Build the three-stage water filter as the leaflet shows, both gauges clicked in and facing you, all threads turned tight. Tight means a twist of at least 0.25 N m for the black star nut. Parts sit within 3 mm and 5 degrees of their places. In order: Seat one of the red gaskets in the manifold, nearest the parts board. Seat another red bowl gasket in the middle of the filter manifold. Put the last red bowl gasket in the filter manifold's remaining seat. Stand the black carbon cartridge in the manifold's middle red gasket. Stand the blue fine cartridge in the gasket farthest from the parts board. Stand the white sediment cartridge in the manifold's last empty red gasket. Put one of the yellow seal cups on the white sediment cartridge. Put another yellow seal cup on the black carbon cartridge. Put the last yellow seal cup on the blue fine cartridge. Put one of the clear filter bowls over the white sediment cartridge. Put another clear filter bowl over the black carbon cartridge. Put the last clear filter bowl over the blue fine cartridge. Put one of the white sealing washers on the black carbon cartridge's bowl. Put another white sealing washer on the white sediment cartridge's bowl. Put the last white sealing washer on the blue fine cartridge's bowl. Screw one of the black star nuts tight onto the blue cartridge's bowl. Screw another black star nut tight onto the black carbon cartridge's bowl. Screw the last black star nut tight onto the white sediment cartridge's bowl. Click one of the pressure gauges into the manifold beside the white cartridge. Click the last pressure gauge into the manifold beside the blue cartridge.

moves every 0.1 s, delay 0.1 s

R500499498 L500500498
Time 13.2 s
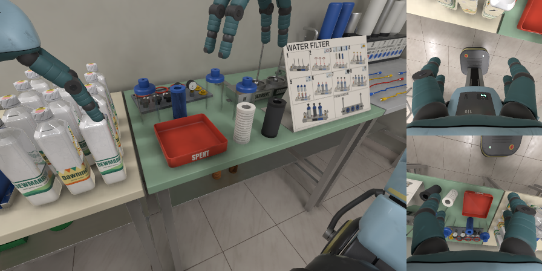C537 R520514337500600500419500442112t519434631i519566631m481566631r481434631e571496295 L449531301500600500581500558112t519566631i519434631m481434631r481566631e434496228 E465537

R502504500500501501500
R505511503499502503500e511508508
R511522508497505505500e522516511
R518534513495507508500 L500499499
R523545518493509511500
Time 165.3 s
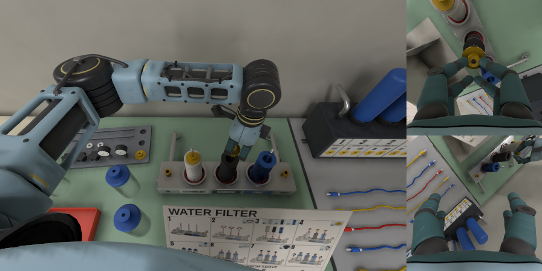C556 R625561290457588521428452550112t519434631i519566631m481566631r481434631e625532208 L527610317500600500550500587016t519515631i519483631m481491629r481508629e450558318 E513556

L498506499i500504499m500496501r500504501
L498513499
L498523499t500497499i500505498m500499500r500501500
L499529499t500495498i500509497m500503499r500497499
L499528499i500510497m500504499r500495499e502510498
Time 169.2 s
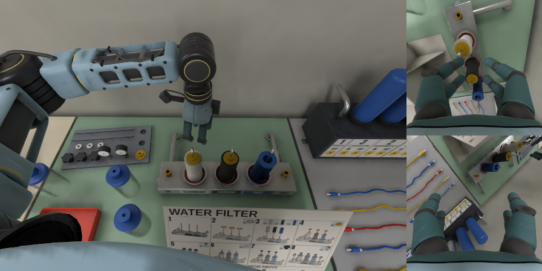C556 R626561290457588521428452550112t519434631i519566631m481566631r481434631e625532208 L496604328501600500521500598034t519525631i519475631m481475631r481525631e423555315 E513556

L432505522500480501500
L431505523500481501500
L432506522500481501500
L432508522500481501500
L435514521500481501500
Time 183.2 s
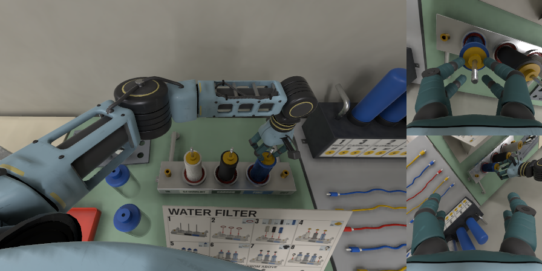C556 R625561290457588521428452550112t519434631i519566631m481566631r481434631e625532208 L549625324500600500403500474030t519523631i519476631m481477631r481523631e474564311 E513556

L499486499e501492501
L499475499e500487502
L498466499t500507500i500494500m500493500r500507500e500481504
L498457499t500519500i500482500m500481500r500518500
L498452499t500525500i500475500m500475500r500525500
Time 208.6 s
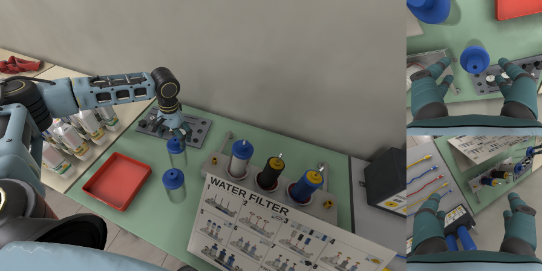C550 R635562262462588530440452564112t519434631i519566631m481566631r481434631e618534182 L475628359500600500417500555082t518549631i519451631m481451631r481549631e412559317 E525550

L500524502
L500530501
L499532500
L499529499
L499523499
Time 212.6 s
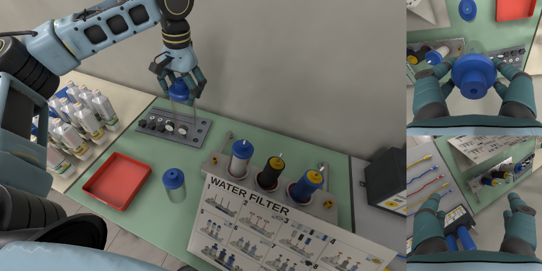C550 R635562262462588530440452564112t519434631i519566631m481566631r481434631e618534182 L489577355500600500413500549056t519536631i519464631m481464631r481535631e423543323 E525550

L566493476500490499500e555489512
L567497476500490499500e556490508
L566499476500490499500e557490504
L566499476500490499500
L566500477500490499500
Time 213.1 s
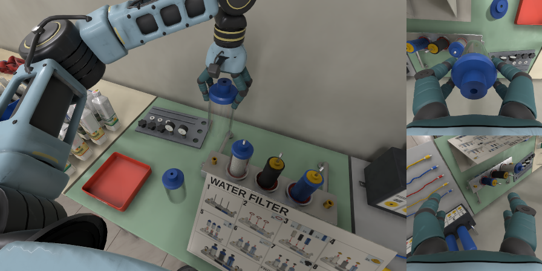C550 R635562262462588530440452564112t519434631i519566631m481566631r481434631e617534181 L516573347500600500407500537056t519536631i519464631m481464631r481535631e445538327 E525550

L567500477500490499500
L567500477500490499500
L566500477500490499500
L561502478501491499500
L554505480501492499500e554497474
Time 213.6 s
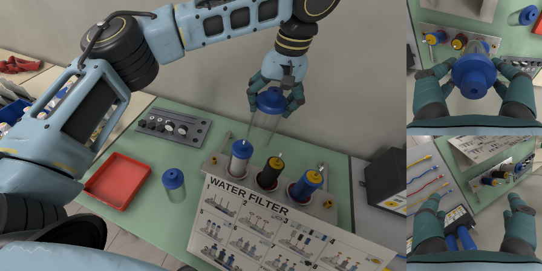C550 R635562262462588530440452564112t519434631i519566631m481566631r481434631e617534181 L544573338499600499403499523056t519536631i519464631m481464631r481535631e471536324 E525550

L538511486501494499500
L522515492
L508513497
L501508499
hold
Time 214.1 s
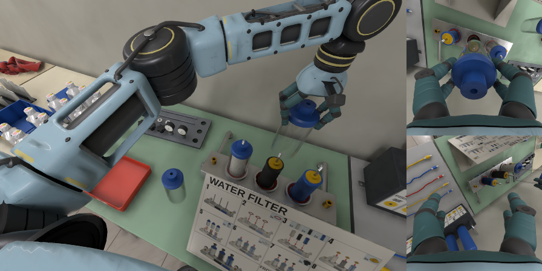C550 R634562262462588530440452564112t519434631i519566631m481566631r481434631e617534182 L559578333499600500401499515056t519536631i519464631m481464631r481535631e485537318 E525550

L499500499500500499500
hold
hold
hold
hold
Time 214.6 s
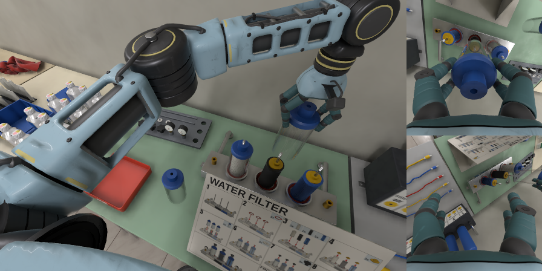C550 R635562262462588530440452564112t519434631i519566631m481566631r481434631e617534181 L560579333500600500401500515056t519536631i519464631m481464631r481535631e485538318 E525550

hold
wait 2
L497499499
L496499499
hold
hold
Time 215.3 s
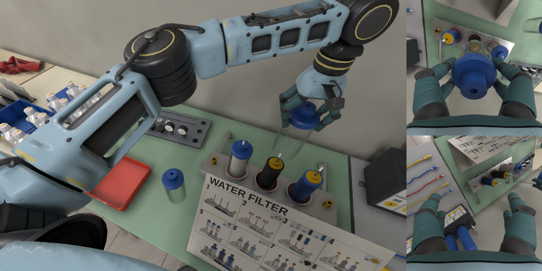C550 R634562262462588530440452564112t519434631i519566631m481566631r481434631e617534181 L560579333500600500401500515056t519536631i519464631m481464631r481535631e485538318 E525550

hold
hold
L499505500
L499513500
L498527500
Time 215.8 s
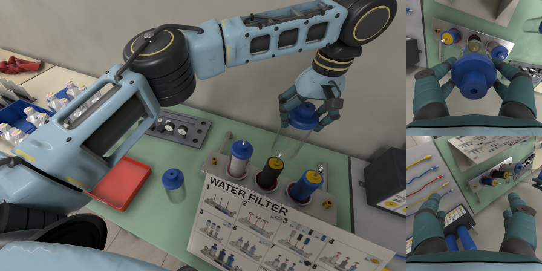C550 R635562262462588530440452564112t519434631i519566631m481566631r481434631e617534181 L559580333500600500401500515056t519536631i519464631m481464631r481535631e485538318 E525550

L498538500
L498547500
L498552499e498522503
Re501503501 L498554499
L498554499
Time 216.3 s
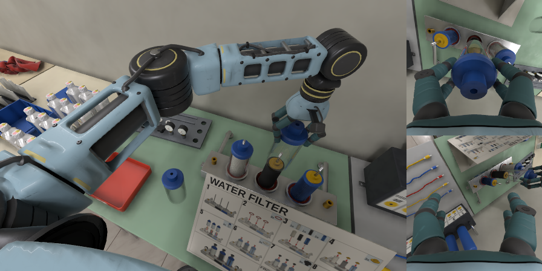C550 R635562262462588530440452564112t519434631i519566631m481566631r481434631e617533181 L560597333500600500401500515056t519536631i519464631m481464631r481535631e484545320 E525550

L498549499
L498544499
L498535499
L498526499t500481496i501532491m501533490r501468490
L498519499i501532491m501533490r501468490
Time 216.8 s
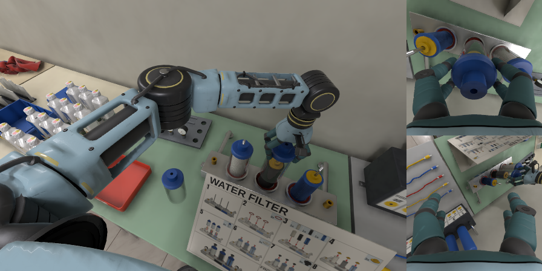C550 R634562262462588530440452564112t519434631i519566631m481566631r481434631e617534181 L559616333500600500401500515056t519536631i519464631m481464631r481535631e484554320 E525550

L498515499i501532491m501533490r501468490
L499509499i501532491m501533490r501468490
Li501532491m501533490r501468490
Li501532491m501533490r501468490
L498499499i501532491m501533490r501468490
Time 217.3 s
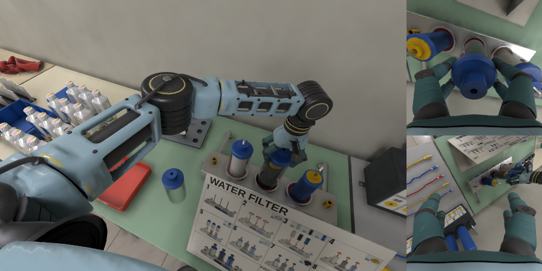C550 R635562262462588530440452564112t519434631i519566631m481566631r481434631e617534181 L560621333500600500401500515056t519536631i519464631m481464631r481535631e484557320 E525550

Li501532491m501533490r501468490
Li501532491m501533490r501468490
L498503499i502532491m501533490r501468490
L498509499i502532491m502533490r502468490
L498514499i502532491m502533490r502468490
L499516500i502532491m502533490r502468490
L499515500i502532491m502533490r502468490
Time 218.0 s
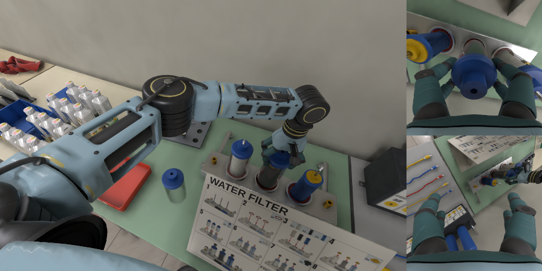C550 R635562262462588530440452564112t519434631i519566631m481566631r481434631e617534181 L559623333500600500401500515056t519536631i519464631m481464631r481535631e484558319 E525550

L499514499i502532491m502533490r502468490
L498510499t499481496i502532491m502533490r502468490
Li502532491m502533490r502468490
Li502532491m502533490r502468490
Li502532491m502533490r502468490
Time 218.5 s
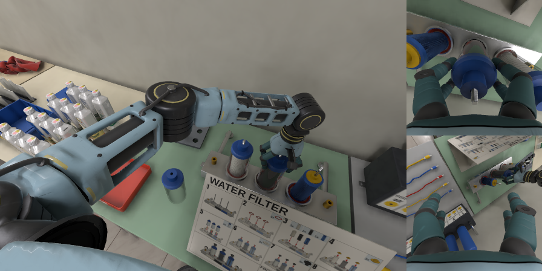C550 R634562262462588530440452564112t519434631i519566631m481566631r481434631e617534181 L560629333500600500401500515056t518536631i519464631m481464631r481535631e485561319 E525550

Li502532491m502533490r502468490
Li502532491m502533490r502468490
Lt500485497i501525494m501525494r501475494
L498499499t500495500i501509499m501509499r501491499
Lt500501500i500499500m500499500r500501500
Lt500503500i500497500m500497500r500503500
Lt500505500i500495500m500495500r500505500
Lt500508500i500492500m500492500r500509500
hold
Lt500504500i500496500m500496500r500505500
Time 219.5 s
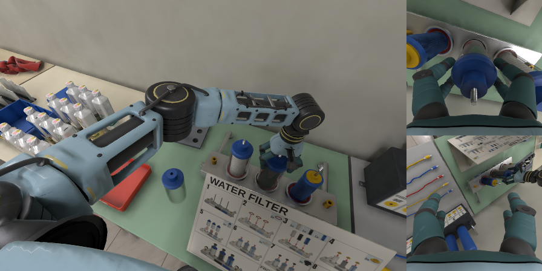C550 R635562262462588530440452564112t519434631i519566631m481566631r481434631e617534182 L559629333500600500401500515067t519542631i519458631m481459631r481541631e485561319 E525550

Lt500501500i500499500
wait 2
L499494499
L499486500
L498473500
L498461499t500504500i500496500m500496500r500504500
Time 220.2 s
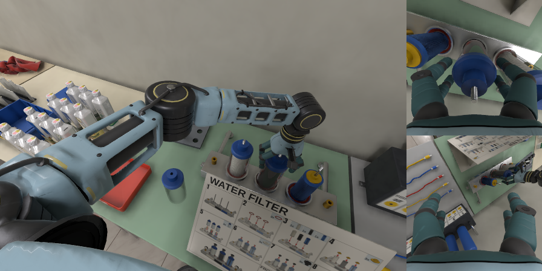C550 R635562262462588530440452564112t519434631i519566631m481566631r481434631e617534182 L560628333500600500401500515075t519545631i519455631m481455631r481545631e485561319 E525550

L496449499501501500500
L492441498500502500500t500503500i500497500e493470506
L479441497500506500500
L464448496500511500500
L448465495500516500500
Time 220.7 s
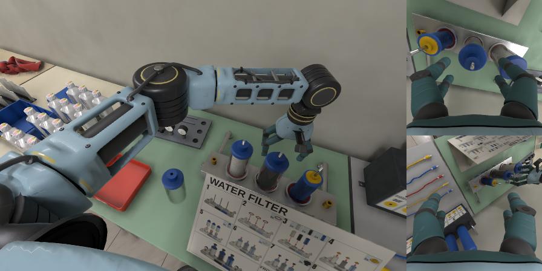C550 R634563262462588530440452564112t519434631i519566631m481566631r481434631e617534181 L557609333501600501402500517081t519549631i519451631m481451631r481549631e481552322 E525550

L436480494500520501500
L429492493499522501500
L427498493499523501500e433498510
Re501504502 L427500492499524501500
L427500492499524501500
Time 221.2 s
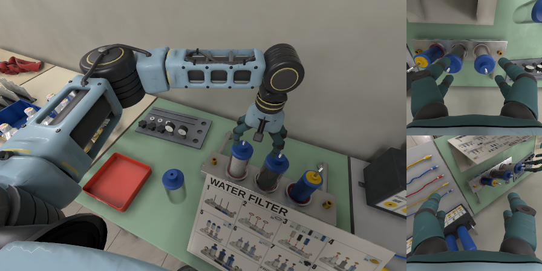C550 R635563262462588530440452564112t519434631i519566631m481566631r481434631e617534181 L534600331501600501409501542081t519549631i519451631m481451631r481549631e457548329 E525550

L427500492499524502500
L427501492499523502500
L427502492500523502500
L427504492500523501500
L430513492499523501500
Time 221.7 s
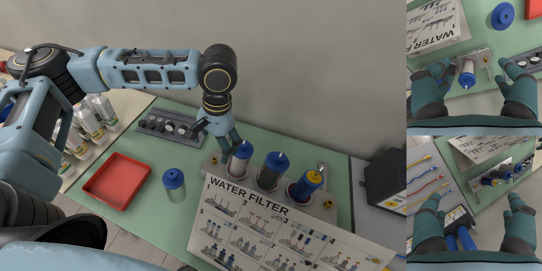C550 R635562262462588530440452564112t519434631i519566631m481566631r481434631e617533182 L506599327501600501428500569081t519549631i519451631m481451631r481549631e429548325 E525550

L434523493499522501500
L443538494499518501500
L454549495500515501500
L468556496500510501500
L480555497500507501500
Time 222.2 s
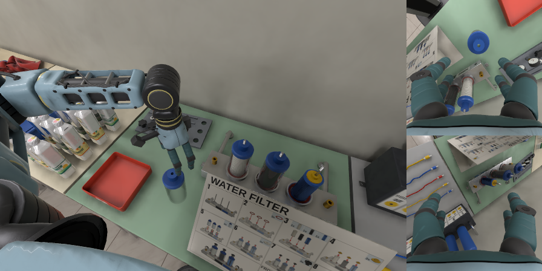C550 R635562262462588530440452564112t519434631i519566631m481566631r481434631e618534182 L481609325501600500450500587081t519549631i519451631m481451631r481549631e405552312 E525550

L489546498
L494535498
L497521499
hold
hold
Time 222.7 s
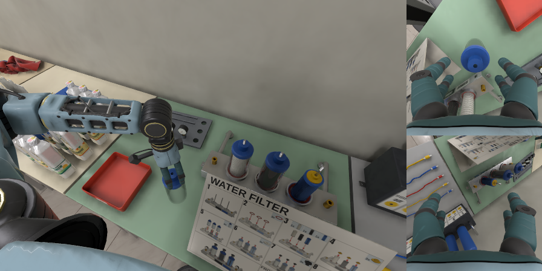C550 R635562262462588530440452564112t519434631i519566631m481566631r481434631e618534182 L476627324500600500456500590081t519549631i519451631m481451631r481549631e402557309 E525550

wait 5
L500500499
hold
hold
hold
hold
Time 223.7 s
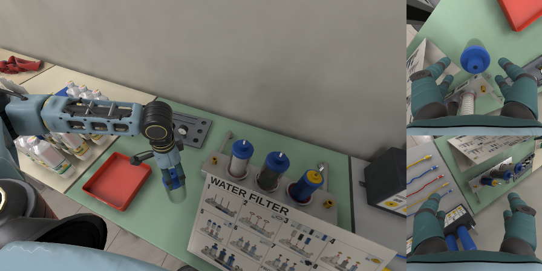C550 R635562262462588530440452564112t519434631i519566631m481566631r481434631e618534182 L476628324500600500456500590081t519549631i519451631m481451631r481549631e403557309 E525550

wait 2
L500506501
L500513502
L500523502e505502505
L499529501e506504505
L499531501
L499528500
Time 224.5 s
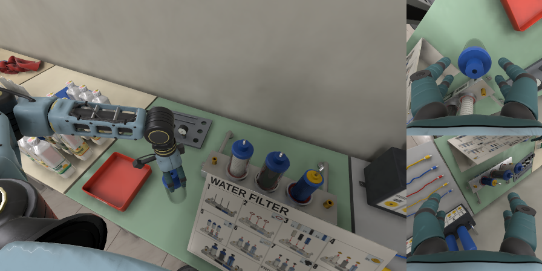C550 R635562262462588530440452564112t519434631i519566631m481566631r481434631e618533182 L477633325500600500456500590081t519549631i519451631m481451631r481549631e404558311 E525550

L499523499
L499517499
hold
hold
hold
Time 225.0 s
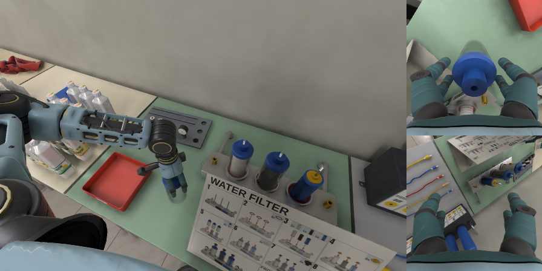C550 R635562262462588530440452564112t519434631i519566631m481566631r481434631e618533182 L477644325500600500456500590081t519549631i519451631m481451631r481549631e406561312 E525550

Lt500494500i500505500m500506500r500494500
L499500499t500488500i500512500m500512500r500488500
Lt500488500m500512500r500488500
Lt500488500i500511500m500512500r500488500
Lt500493500i500511500m500511500r500489500
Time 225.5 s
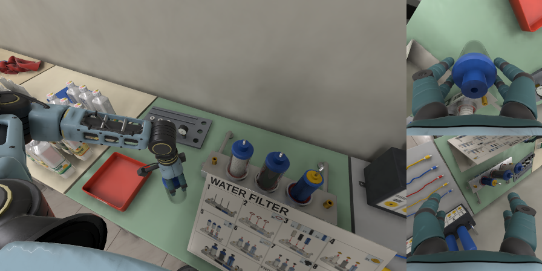C550 R635562262462588530440452564112t519434631i519566631m481566631r481434631e618533182 L477644325500600500456500590067t519541631i519458631m481458631r481542631e406561312 E525550

Li500508499m500508499r500492499
Lt500487497i500521496m500521496r500480496
Lt500478495i500533491m500533491r500468491
Lt500478495i500533491m500533491r500468491
Li500533491
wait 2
L499494500
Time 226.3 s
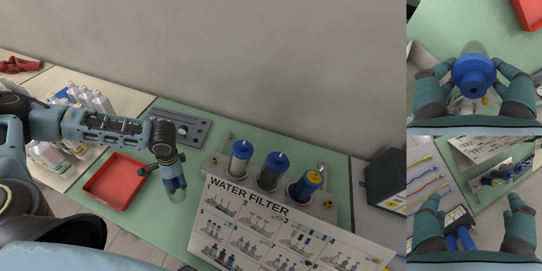C550 R635562262462588530440452564112t519434631i519566631m481566631r481434631e618533182 L477644325500600500456500590056t519535631i519463631m481464631r481535631e406561312 E525550

L499487500
L499477500
L499468499
L499456499
L499446499
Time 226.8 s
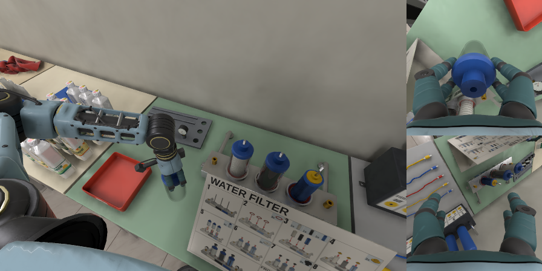C550 R635562262462588530440452564112t519434631i519566631m481566631r481434631e618533182 L476636325500600500456500590055t520535630i519463631m481464631r481535631e405559311 E525550

L499438499
L499434499
L499432499
L499432499
L499432499
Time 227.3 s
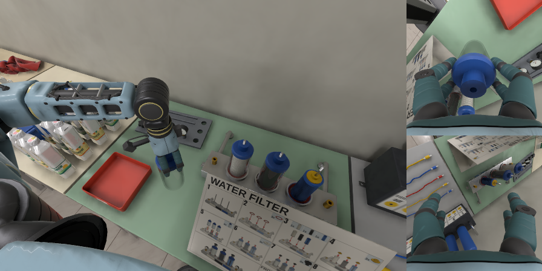C550 R635562262462588530440452564112t519434631i519566631m481566631r481434631e618533182 L476611325500600501456500590055t520534630i519463631m481464631r481535631e402553308 E525550

L499432499
L499432499e506482505
L499433499e508479506
L499436499
L499442499
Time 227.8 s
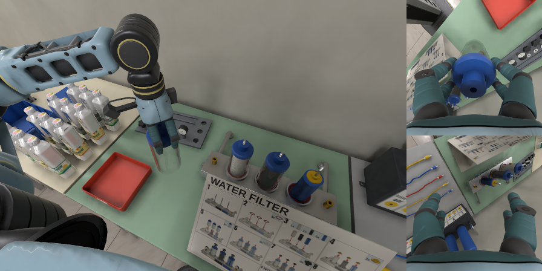C550 R635562262462588530440452564112t519434631i519566631m481566631r481434631e618534182 L476587325500600501456500590055t520535630i519463631m481464631r481535631e402547309 E525550

L500454499
L500466499
hold
L499490499i501533490m501533490r501469491
hold
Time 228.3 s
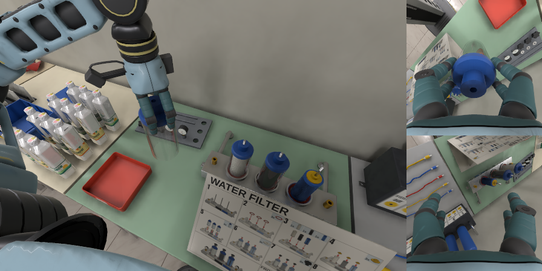C550 R635562262462588530440452564112t519434631i519566631m481566631r481434631e618533182 L476569325500600500456500590055t520534630i519463631m481464631r481535631e406541312 E525550

hold
Li501533491m501533491r501469491
hold
B497498495
B488492481
Li501532491m501533491r501469491 B477484463
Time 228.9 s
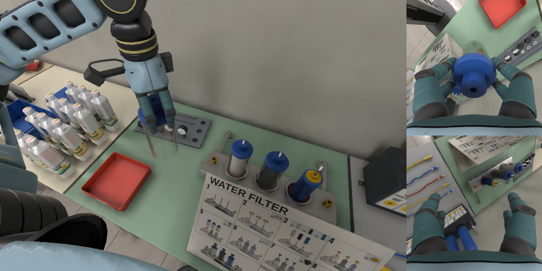C551 R635562261462588529440453564112t519434631i519566631m481566631r481434631e618533182 L476569325500600500456500590055t520535630i519464631m481464631r481535631e406541311 E525550

L501497493i501532491m501533491r501469491 B470480453
L503496490i501533491m501533491r501469491 B471481455
Li501533491m501533491r501469491 B480487469
Li501533491m501533491r501469491 B493494485
Li501533491m501533491r501469491 B503495485
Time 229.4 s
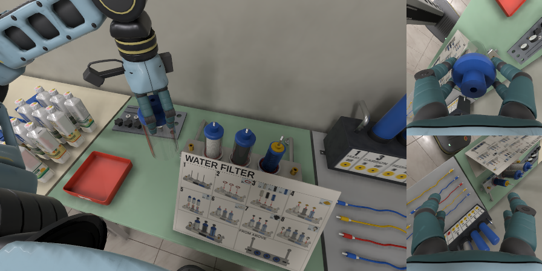C550 R635562262462587531440451563112t519434631i519566631m481566631r481434631e616533185 L476567325500600501456499590055t520535630i519464631m481464631r481535631e404541315 E525550

Li501533491m501533491r501469491 B508490470
Li502532491m502533491r502469491 B510483452
Li502532491m502533491r502469491 B511479440
Li502533491m502533491r502469491 B511477437
Li502533491m502533491r502469491 B510479442
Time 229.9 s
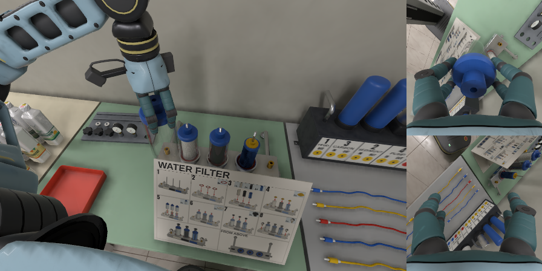C551 R636562261462588529440453564112t519434631i519566631m481566631r481434631e618534183 L477569324500600500456500590055t520535630i519464631m481464631r481535631e403541308 E525550

Li502533491m502533491r502469491 B508483454
Li502533491m502533491r502469491 B505490470
Li502533491m502533491r502469491
Li502533491m502533491r502469491
Li502533491m502533491r502469491
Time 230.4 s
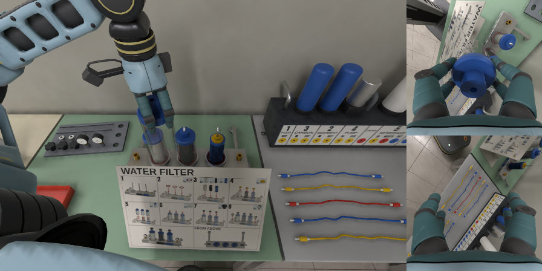C550 R634562262462588530440452564112t519434631i519566631m481566631r481434631e617533181 L476568325500600500456500590055t520535630i519464631m481464631r481535631e405541311 E525550

Li502533491m502533491r502469491
Li502533491m502533491r502469491
Lt498480496i502533491m502533491r502469491
Li502533491m502533491r502469491
Li502532491m502533491r502469491
